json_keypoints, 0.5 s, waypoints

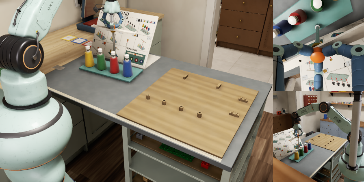R 609 105 232, 0 3 -100, 81 58 1, 20, tips 0 -19 131, 15 8 131, -16 9 131. Base. Camera -465 -798 707, 69 49 -53, 57 -82 -2
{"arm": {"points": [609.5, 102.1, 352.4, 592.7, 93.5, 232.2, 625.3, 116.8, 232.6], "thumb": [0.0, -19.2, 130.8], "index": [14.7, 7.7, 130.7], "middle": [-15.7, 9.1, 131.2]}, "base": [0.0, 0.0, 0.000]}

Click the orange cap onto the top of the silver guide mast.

{"arm": {"points": [603.2, 103.3, 372.4, 576.0, 87.9, 252.2, 628.0, 125.0, 252.7], "thumb": [0.0, -31.9, 132.1], "index": [27.1, 15.4, 131.3], "middle": [-26.9, 15.6, 131.8]}, "base": [0.0, -0.3, 0.000]}
